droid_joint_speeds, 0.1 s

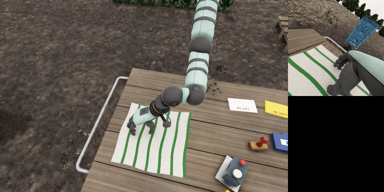R joints 0 56 36 73 -53 5, 663 -182 913, 10 2 -99, 21 -98 0, 56, tips 15 12 124, 24 82 126, 5 83 125, -14 82 122, -36 83 110. Torso joints 272. Camera 1002 -68 1606, -60 -17 -78, -24 97 -3

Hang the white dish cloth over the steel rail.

[0.00, -0.10, -0.06, -0.18, 0.05, 0.23, 0.42, 0.000, 0.000, 0.000, 0.000, 0.000, 0.000, 0.000, 0.000, 0.000, 0.000, 0.000, 0.000, 0.000, 0.000, 0.000, 0.000]
